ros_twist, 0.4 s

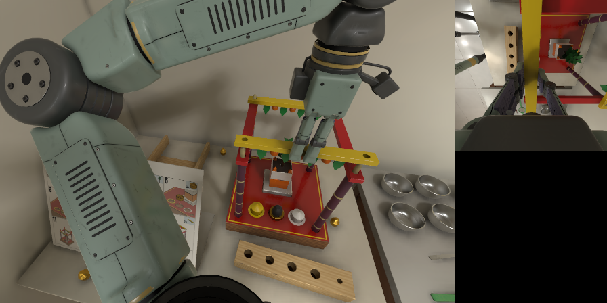R 459 -220 1098, 0 1 -100, 90 -44 0, 23. Base. Head -14 44. Camera 235 -20 1345, 69 -18 -70, -25 -97 0

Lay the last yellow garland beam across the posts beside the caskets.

twist: {linear: {x: 0.000, y: 0.000, z: -0.021}, angular: {x: 0.00, y: 0.00, z: 0.00}}
gripper: {position: 0.015}
cmd_vel: {linear: {x: 0.000, y: 0.000}, angular: {z: 0.000}}
head: {pan: 0.00, tilt: 0.00}
